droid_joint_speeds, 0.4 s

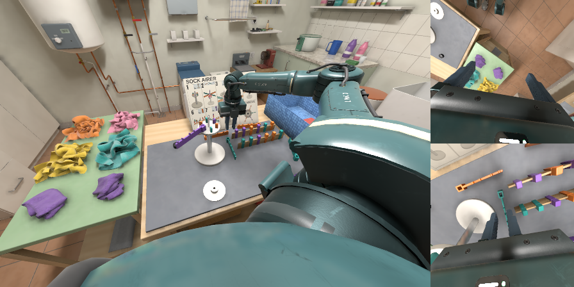R joints 98 74 -108 88 -87 80 44, 445 -469 131, -1 0 -100, -50 -87 0, 21. L joints -26 142 60 87 -44 108 -138, 387 228 506, 0 0 -100, 0 100 0, 110. Torso joints 441. Base. Head -42 44. Camera 90 -55 543, 54 -48 -69, -67 -74 0

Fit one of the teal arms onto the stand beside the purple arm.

[-0.13, -0.06, -0.13, -0.07, 0.00, -0.25, -0.05, 0.81, 0.00, 0.00, 0.00, 0.00, 0.00, 0.00, 0.00, 0.00, 0.000, 0.000, 0.000, 0.000, 0.00, 0.00]
